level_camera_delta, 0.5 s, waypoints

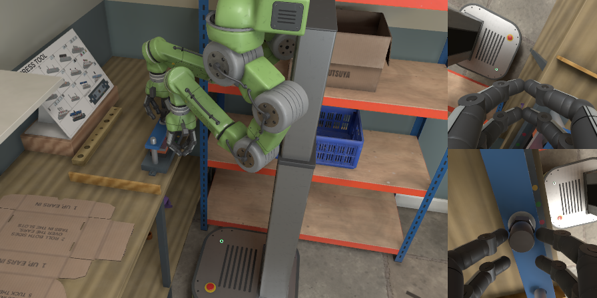R -205 825 1250, 0 100 0, 92 0 -39, 30, tips 18 -23 146, 18 23 146, -18 23 147, -18 -22 147. L -113 823 1047, 0 100 0, -97 0 -24, 0, tips 18 8 145, 18 -5 146, -18 -6 146, -18 7 146. Base. Camera 985, 2 62 79, 100 -3 0

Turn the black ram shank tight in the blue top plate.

R519501504500371500499t500499500i500500500m500500500r500500500 L500500500t500497499i500503498m500504498r500496498 B500500500
